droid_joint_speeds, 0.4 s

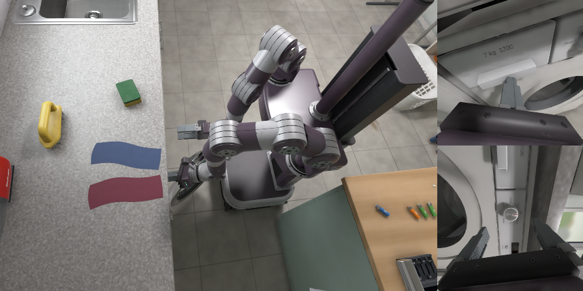R joints -37 47 81 55 37 -93 82, 472 -47 774, 100 0 0, 0 19 98, 94. L joints -6 58 32 98 0 -74 155, 552 136 751, 91 -10 -40, -27 -89 -38, 0. Torso joints 641. Camera 479 444 1717, -16 -40 -90, -98 14 11

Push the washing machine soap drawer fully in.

[0.31, 0.21, -0.30, -0.23, -0.31, 0.26, -0.17, 0.15, 0.20, -0.19, 0.16, 0.52, -0.27, -0.20, -0.26, 1.00, 0.011]
